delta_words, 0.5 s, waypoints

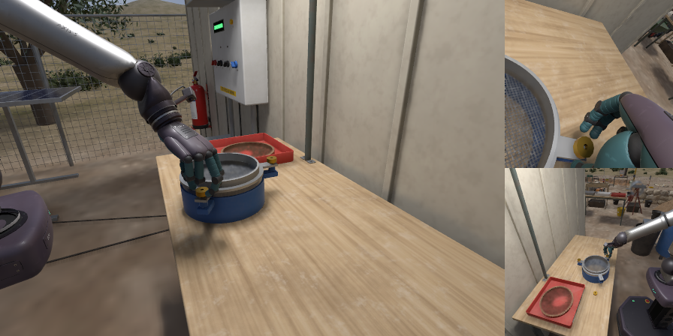R -115 255 523, -1 100 0, 86 1 -51, 35, tips 16 22 125, 24 71 125, 6 72 125, -10 40 66, -22 39 60. Base. Camera 1162, -2 39 92, 100 4 0

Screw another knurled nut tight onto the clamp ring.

R left 1 up 1 near 1 tipaway 1 ccw 42t501499500i500500500m500500500r500500499l500500500 B500500500
